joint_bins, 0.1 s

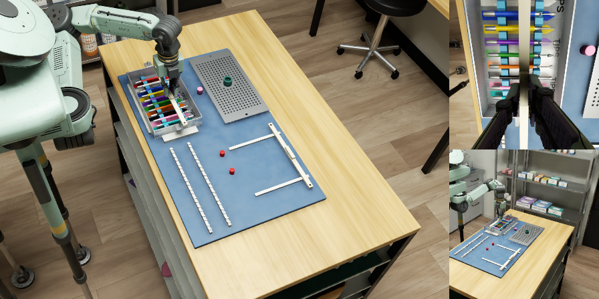R joints -83 104 65 126 -117 -101 42, 557 97 119, 0 0 -100, 100 0 0, 11. Torso joints 618. Base. Camera 186 -983 1289, 30 54 -79, 91 -41 6

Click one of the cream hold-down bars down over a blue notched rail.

115 128 131 133 129 133 137 0 128 128 128 128
